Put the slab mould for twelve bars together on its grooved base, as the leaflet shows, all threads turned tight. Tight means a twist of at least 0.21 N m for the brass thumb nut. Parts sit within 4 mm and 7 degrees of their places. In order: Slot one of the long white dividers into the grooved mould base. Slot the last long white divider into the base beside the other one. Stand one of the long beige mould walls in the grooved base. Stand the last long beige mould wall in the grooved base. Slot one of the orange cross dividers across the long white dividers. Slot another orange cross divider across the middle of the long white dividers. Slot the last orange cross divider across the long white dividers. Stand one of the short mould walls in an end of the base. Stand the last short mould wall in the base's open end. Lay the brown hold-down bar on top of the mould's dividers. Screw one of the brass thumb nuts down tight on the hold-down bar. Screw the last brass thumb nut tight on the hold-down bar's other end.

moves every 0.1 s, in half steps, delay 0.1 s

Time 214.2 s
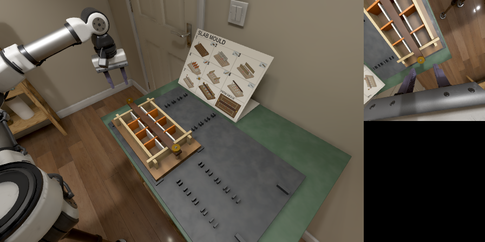C548 R433599392499600501408500460044e369560329

R474468480
R488484488
hold
hold
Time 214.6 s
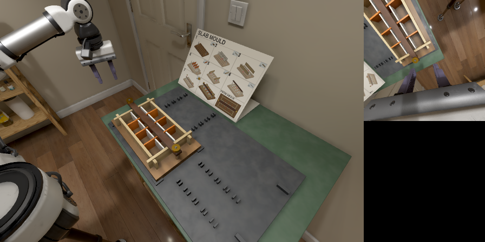C548 R427591388500600501408500460044e365556324

hold
hold
hold
hold
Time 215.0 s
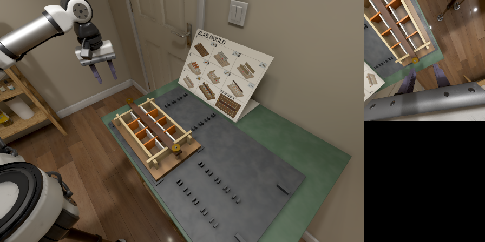C548 R427591387500600501408500460044e366556324

hold
hold
hold
hold
